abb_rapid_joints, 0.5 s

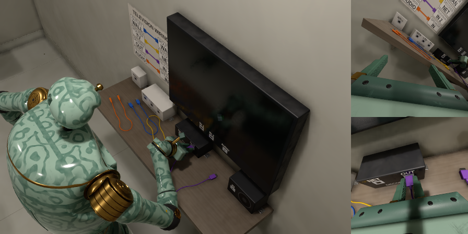R joints 37 12 -63 98 14 -93 -87, 524 -25 855, 78 1 -62, 1 -100 0, 19. L joints -44 58 -28 94 -95 -82 29, 213 418 799, 99 -10 -7, -7 -92 38, 110. Torso joints 338. Base. Camera -87 -771 2169, 39 53 -75, 80 -60 -1
T_ROB_R: MoveAbsJ [36.6,11.9,-62.9,98.2,13.7,-92.8,-86.9], vmax, fine, tool0;
T_ROB_R: g_MoveTo 18.8;
T_ROB_L: MoveAbsJ [-44.3,58.4,-27.9,93.6,-95.1,-81.6,29.0], vmax, fine, tool0;
T_ROB_L: g_MoveTo 110.0;
Set_torso [338.2];
Set_base [0.0,0.0,0.0];

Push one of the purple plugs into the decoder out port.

T_ROB_R: MoveAbsJ [36.1,12.3,-63.1,99.0,12.4,-92.9,-86.4], vmax, fine, tool0;
T_ROB_R: g_MoveTo 0.0;
T_ROB_L: MoveAbsJ [-44.3,58.4,-27.9,93.6,-95.1,-81.6,28.9], vmax, fine, tool0;
Set_base [0.5,0.1,0.0];
